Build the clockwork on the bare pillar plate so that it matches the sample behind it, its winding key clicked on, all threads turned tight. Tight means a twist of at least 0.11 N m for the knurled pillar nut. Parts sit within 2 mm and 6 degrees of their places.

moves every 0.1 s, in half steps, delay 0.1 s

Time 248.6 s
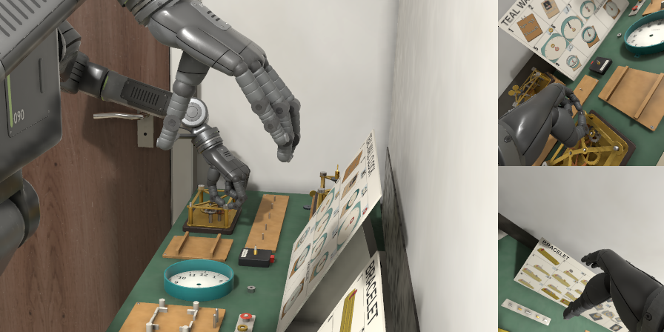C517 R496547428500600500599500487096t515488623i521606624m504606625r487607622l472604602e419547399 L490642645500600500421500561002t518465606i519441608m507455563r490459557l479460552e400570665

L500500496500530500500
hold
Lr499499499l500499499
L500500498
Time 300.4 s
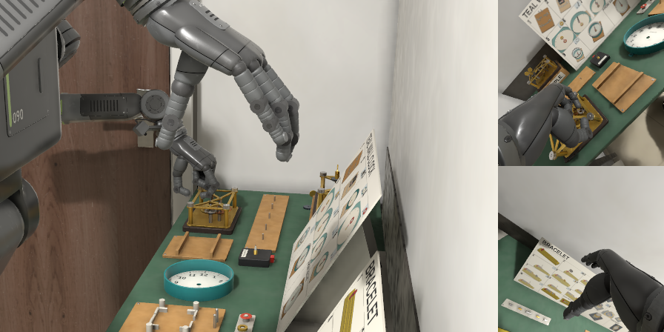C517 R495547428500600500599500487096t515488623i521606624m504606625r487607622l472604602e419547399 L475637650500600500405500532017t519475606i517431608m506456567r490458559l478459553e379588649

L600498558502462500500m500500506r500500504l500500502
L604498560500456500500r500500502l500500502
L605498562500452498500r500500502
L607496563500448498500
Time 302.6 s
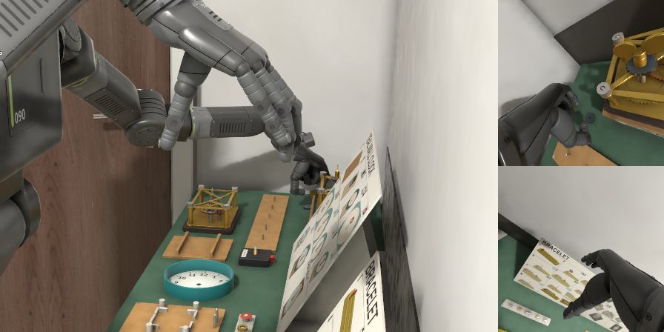C517 R496547428500600500599500487096t515488623i521606624m504606625r487607622l472604602e419547399 L538647687500600500421501439020t516477607i517428608m506456574r490460566l479461559e445592644

hold
hold
hold
L496508500
L496518498
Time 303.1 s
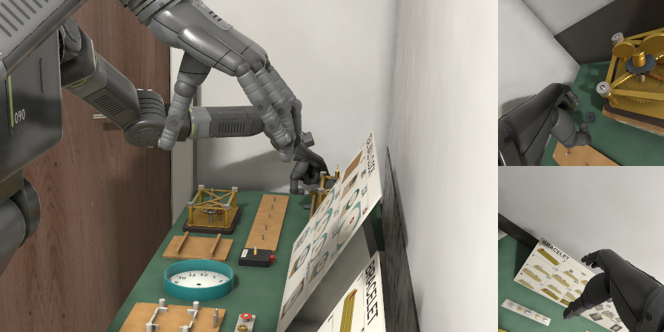C517 R496547428500600500599500487096t515488623i521606624m504606625r487607622l472604602e419547399 L538647687500600500421501439020t516477607i517428608m506456574r490460566l479461559e445592645

L496528498498502502500
L498532498
L498530500500500500500
L500526498
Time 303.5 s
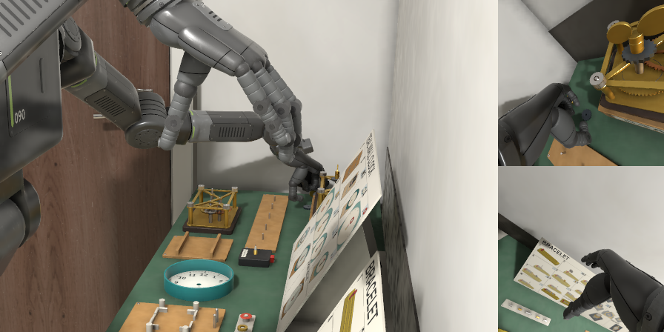C517 R496547428500600500599500487096t515488623i521606624m504606625r487607622l472604602e419547399 L537653687500600499420499439020t516477607i517428608m506456574r490460566l479461559e446593643

L500518500
L500512500
hold
hold
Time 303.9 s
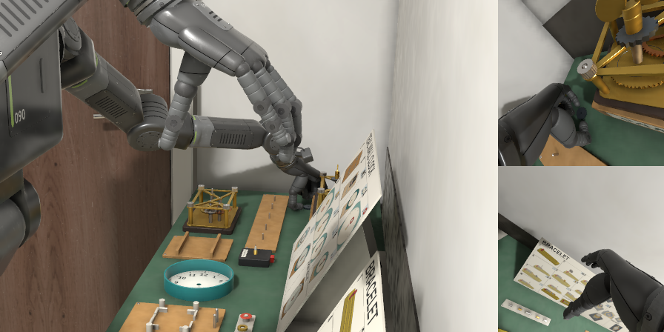C517 R496547428500600500599500487096t515488623i521606624m504606625r487607622l472604602e419547399 L537656687500600500421500439020t516477607i517429607m506456574r490460566l479461559e447593642

hold
Lt501495500i500505500
hold
hold
Li500505501
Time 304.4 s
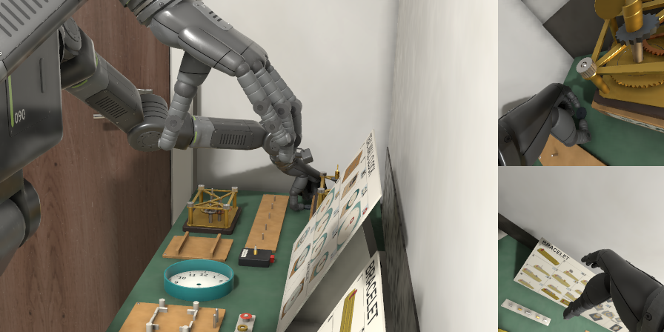C517 R496547428500600500599500487096t515488623i521606624m504606625r487607622l472604602e419547399 L537656687500600500421500439013t517473607i517433607m506456574r490460566l479461559e447593642

Lt500499500
Lt500499500i501505500
Lt500497500i501505500
Lt500500499i500502499
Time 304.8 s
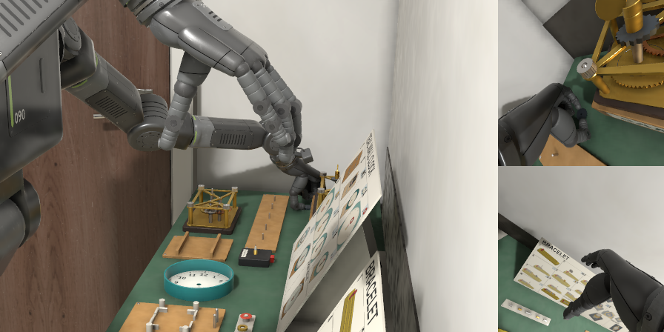C517 R496547428500600500599500487096t515488623i521606624m504606625r487607622l472604602e419547399 L537656687500600500421500439011t517472607i518437608m506456574r490460566l479461559e447593642

Lt500497498i500504498m500500499r500499499l500500499
Lm500500497r500500497l500500497
Lt501495498i501504498
Li501505498m500500497r500500497
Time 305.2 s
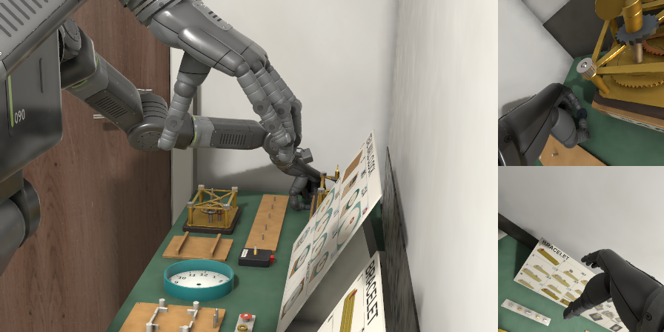C517 R496547428500600500599500487096t515488623i521606624m504606625r487607622l472604602e419547399 L537656687500600500421500439010t517472607i518437608m506456572r490460564l479460558e447593642

L498498500t500495498i501506498m500500497r500500497l500499498
Li501507498m500500497l500499498
Lt500494497m500500497r500499497l500499498
L498498500t500493497i501508497m500500497l500499498
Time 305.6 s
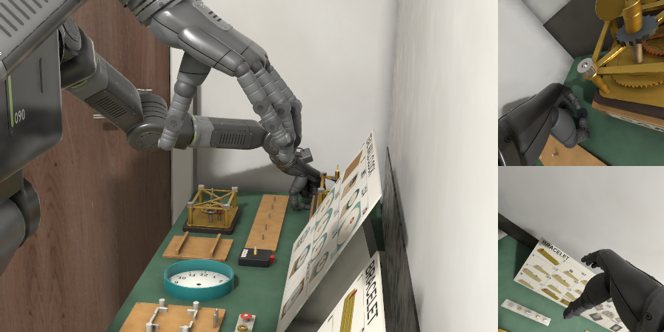C517 R496547428500600500599500487096t515488623i521606624m504606625r487607622l472604602e419547399 L537656687500600500421500439010t518471607i518437608m507456568r490460560l478459555e447593642

L498496500
Lt501492496i502509496m500500497r500499498l500499498
L500496500
hold
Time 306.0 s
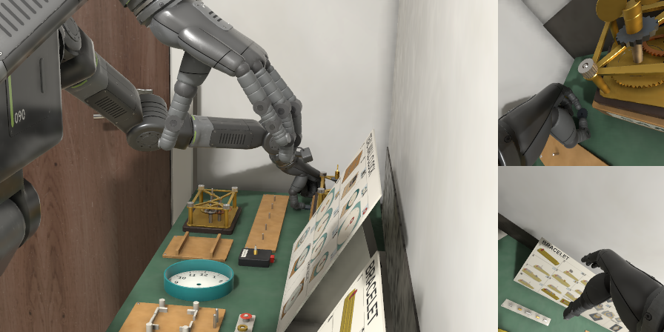C517 R496547428500600500599500487096t515488623i521606624m504606625r487607622l472604602e419547399 L537656687500600500421500439010t518471607i518437608m507456565r490458558l478458553e447593642

L500496498m500499498r499499498l500500498
hold
L498494500
L498494500
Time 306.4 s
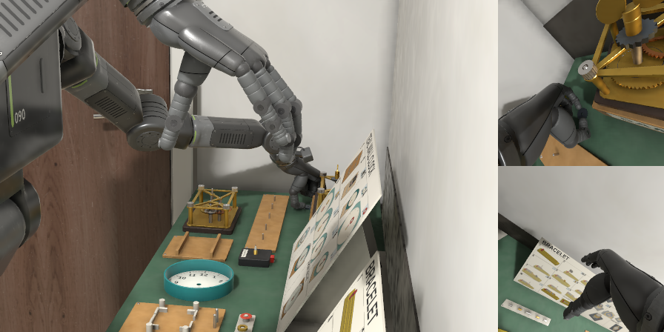C517 R496547428500600500599500487096t515488623i521606624m504606625r487607622l472604602e419547399 L537656687500600500421500439010t518471607i518437608m507455563r490458556l478458551e447593642

L498490500
L500488500
L500488500
L500488500
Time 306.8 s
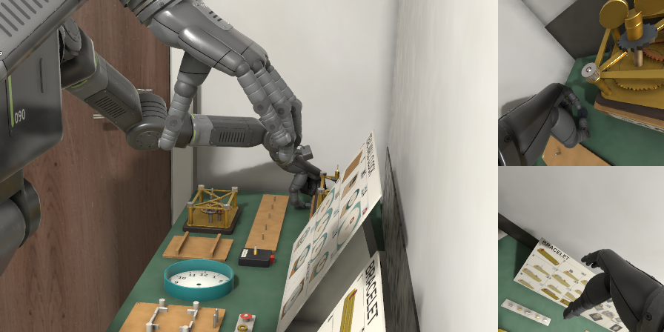C517 R496547428500600500599500487096t515488623i521606624m504606625r487607622l472604602e419547399 L537654687500600500421500439010t518471607i518437608m507455563r490458556l478458551e446593642

L498490500
L498492500
hold
hold
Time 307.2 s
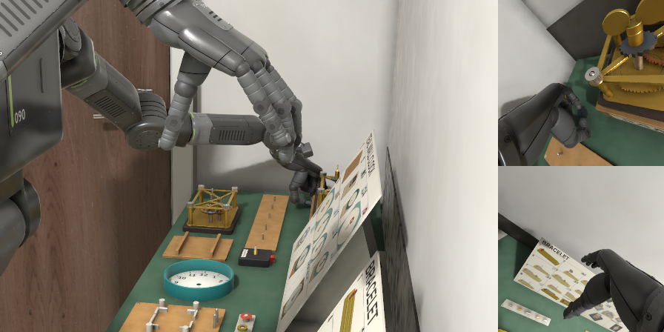C517 R496547428500600500599500487096t515488623i521606624m504606625r487607622l472604602e419547399 L537653687500600500421500439010t518471607i518437608m507455563r490458556l478458551e446593643

hold
L498492500
L498486498500502500500
L496474498500506500500
L494466498500508500500
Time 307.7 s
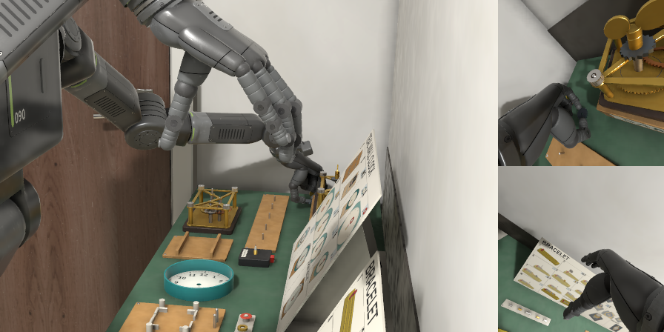C517 R496547428500600500599500487096t515488623i521606624m504606625r487607622l472604602e419547399 L537652687500600500420500440010t518471607i518437608m507455563r490458556l478458551e445593643

L488454497500510500500
L478450494500514500500
L465442491500520498500
L449442484498524498500
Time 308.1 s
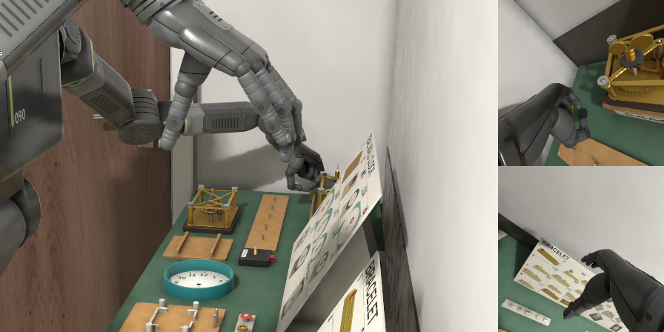C517 R496547428500600500599500487096t515488623i521606624m504606625r487607622l472604602e419547399 L534642686500600500415501448010t518471607i518437608m507455563r490458556l478458551e438591649

L431446479498530498500
L416454471498536500500
L402466468500540500500
L396474466500542498500
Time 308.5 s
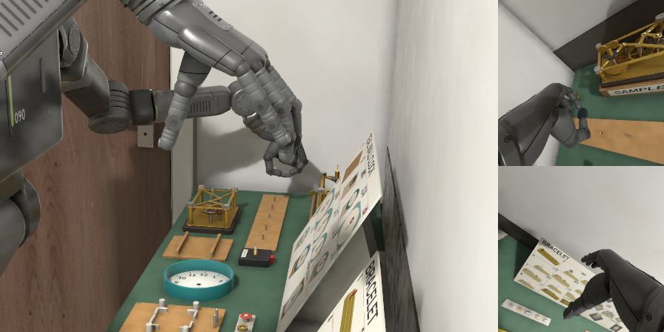C517 R496547428500600500599500488096t515488623i521606624m504606625r487607622l472604602e419547399 L518633681501600500405501468010t518471607i518437608m507455563r490458556l478458551e419588657

L390484465498542498500e388502501
L390490465498542498500
L390496465500540500500
L392500467500536500500
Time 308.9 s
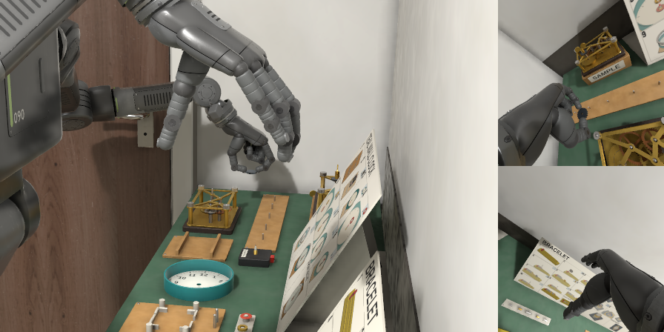C517 R496547428500600500599500487096t515488623i521606624m504606625r487607622l472604602e419547399 L500631675503600500400503493010t518471607i518437608m507455563r490458556l478458551e402588657

L408502473500528500500
L425504478498520500500
L453506486498514500500
L473510492
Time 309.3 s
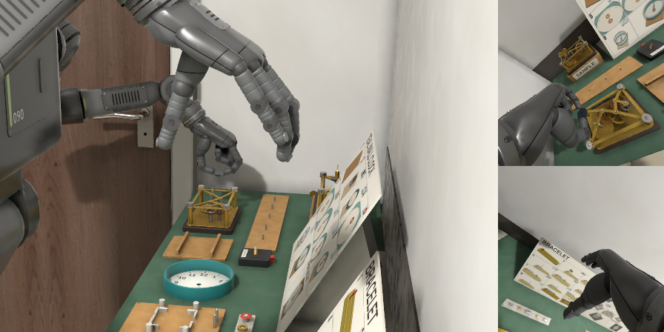C517 R496547428500600500599500487096t515488623i521606624m504606625r487607622l472604602e419547399 L483631670504600499401504510010t518471607i518437608m507455563r490458556l478458551e386589652

L490508497
L500504498500500502500
hold
hold
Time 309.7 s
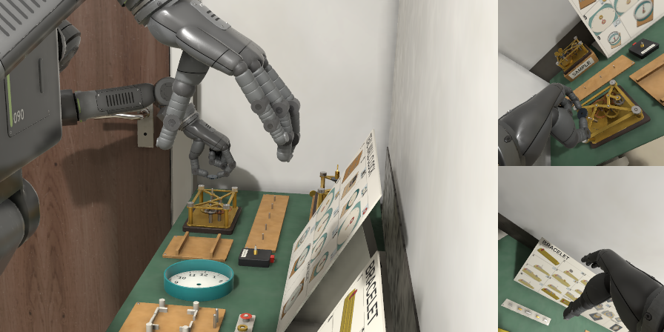C517 R496547428500600500599500487096t515488623i521606624m504606625r487607622l472604602e419547399 L481632669503600499401503513010t518471607i518437608m507455563r490458556l478458551e383590650

hold
hold
hold
L502500500
L504500500
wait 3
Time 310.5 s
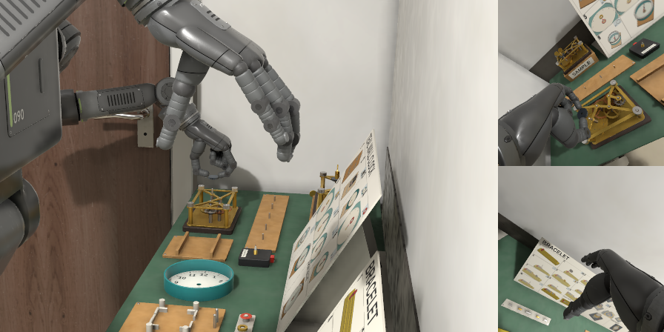C517 R496547428500600500599500487096t515488623i521606624m504606625r487607622l472604602e419547399 L481632669503600499401503513010t518471607i518437608m507455563r490458556l478458551e384590650

L500504500
L498510502498500500500
L498516502
L500520502
L500522500
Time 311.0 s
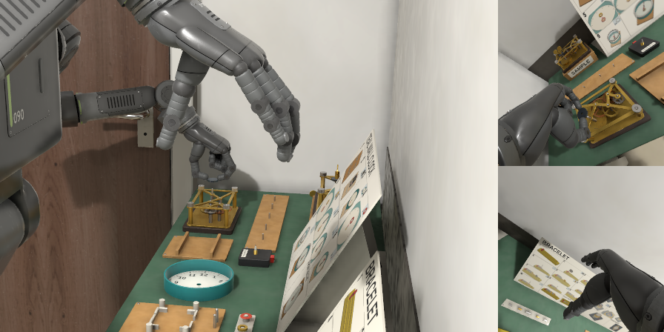C517 R496547428500600500599500487096t515488623i521606624m504606625r487607622l472604602e419547399 L481635670503600498401504513010t518471607i518437608m507455563r490458556l478458551e384591650

L500524500
L502522500
L502522500
L502518498
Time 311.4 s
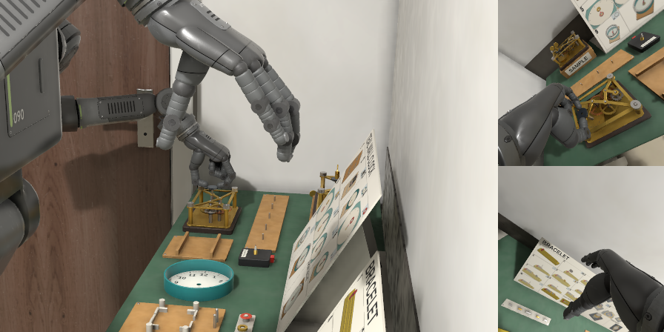C517 R496547428500600500599500487096t515488623i521606624m504606625r487607622l472604602e419547399 L481639670503600498401504513010t518471607i518437608m507455563r490458556l478458551e384592649

L500518498
L502510498
hold
hold
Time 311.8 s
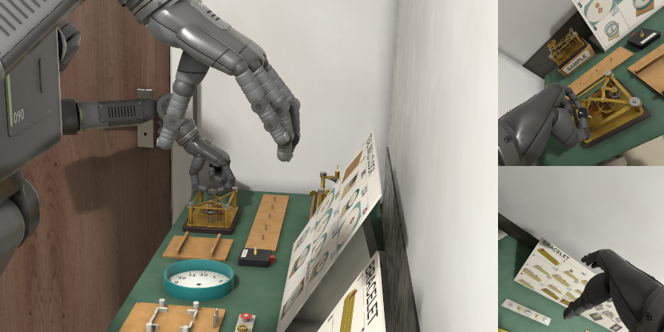C517 R496547428500600500599500487096t515488623i521606624m504606625r487607622l472604602e419547399 L481642670503600498401503513010t518471607i518437608m507455563r490458556l478458551e384593648

L502498498t501494497i501507497
Lt500498499i500502499
L502496498t500501500i500499500
L502492498t500502500
L502484498t500503500i500497500
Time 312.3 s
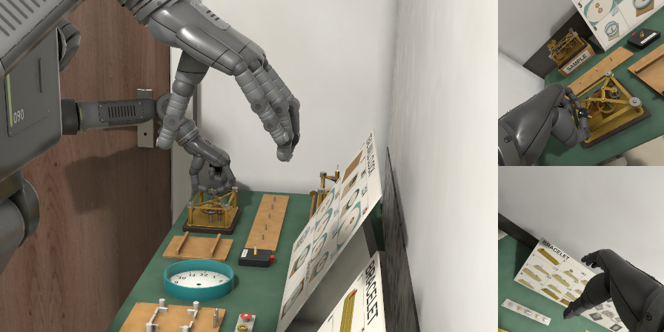C517 R496547428500600500599500487096t515488623i521606624m504606625r487607622l472604602e419547399 L481642670503600498401503513011t518471607i518437608m507455563r490458556l478458551e384593648

L502474500t500504500i500495500m500500501r500500501l500500501
L500466500t499506500i499493500m500501505r500500503l501501504
L500464500t499504500m500501506r500501503l500501503
L500474500498500500500i499497499m500500506r500502507l501502505
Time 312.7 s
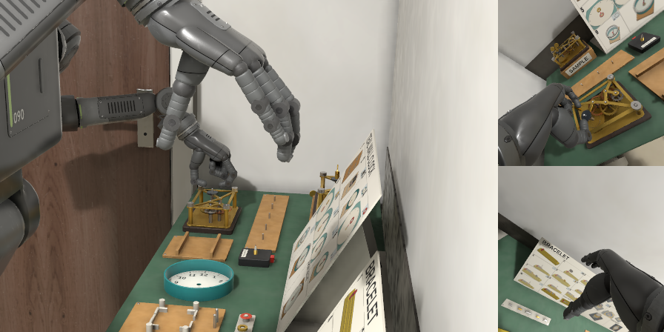C517 R496547428500600500599500487096t515488623i521606624m504606625r487607622l472604602e419547399 L481638670503600498401503513017t518476607i518432608m507455564r490458557l478459552e384592649

Lm500500506l500501502
Lm500500505r500500504
Lm500501504r500500502l501501503
Lr500500502
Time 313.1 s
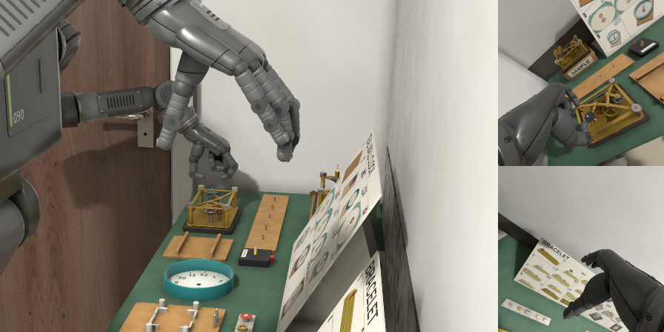C517 R496547428500600500599500487096t515488623i521606624m504606625r487607622l472604602e419547399 L481634670503600497401504513020t517478607i517429607m507456573r490459564l478460556e384591650

Lt500500501i500499503m500500502
Lt501505508i500492511m499499512
Lt502517516i501479517m498490532
Lt499528515i503471513m499461547
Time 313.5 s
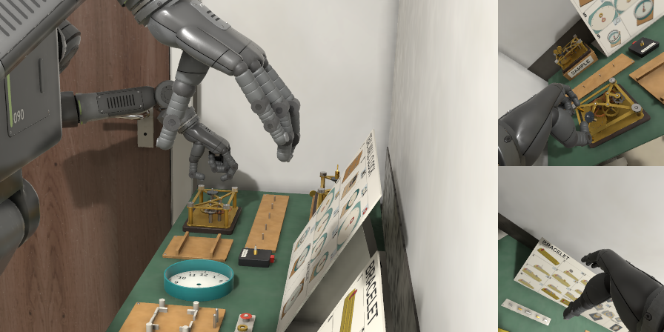C517 R496547428500600500599500487096t515488623i521606624m504606625r487607622l472604602e419547399 L481634670503600497401504513025t517480611i517424615m506457580r490460566l479461559e384591650

Lt500527509i506475506m500441539l500500501
Lt498519501i506487500m501454520
Lt498508499i504495500m502470503
Lt498503499m501488499
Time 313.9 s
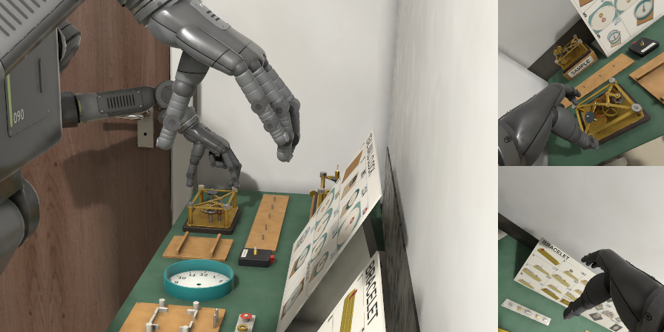C517 R496547428500600500599500487096t515488623i521606624m504606625r487607622l472604602e419547399 L481634670503600497401504513096t517510624i523395624m505403626r490460566l479461559e384591650

hold
L502498498t499494501i500502501m500502500
L504492498500496500500t500488501i500506501m500510500
L504482498500492500500t500484501i500511500m500512500
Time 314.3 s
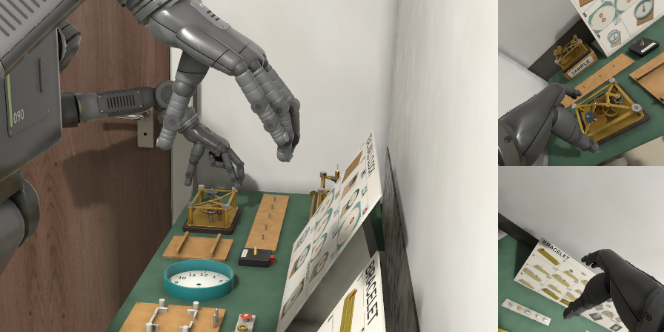C517 R496547428500600500599500487096t515488623i521606624m504606625r487607622l472604602e419547399 L481634670503600497401504513096t515511623i523396625m506394625r490460566l478461560e384591650

L510472501500484500500t500487500i500512500m500512500
L518468501498476500500t500488500i500510500m500512500
L532468503498468500500t500487500i500511500m500512500
L542472501498460500500t500484500i500512500m500512500
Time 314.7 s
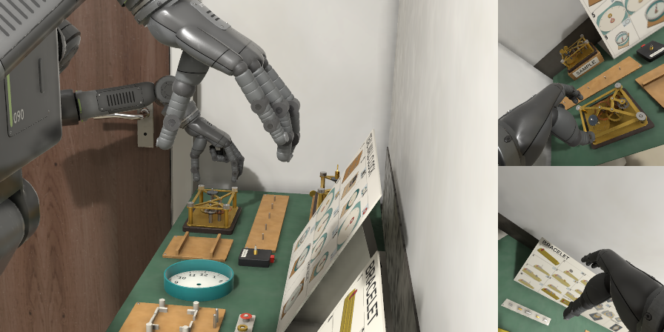C517 R496547428500600500599500487096t515488623i521606624m504606625r487607622l472604602e419547399 L482630670504600497400504503069t515493624i523409625m506410625r490460566l478461560e384590650

L552478502498454498500t500487500i500511500m500512500
L558486503496450498500t500490500i500511500m500512500
L560492503496452498500t500492500i500512500m500512500
L556496502498458500500t500493500i500512500m500511500
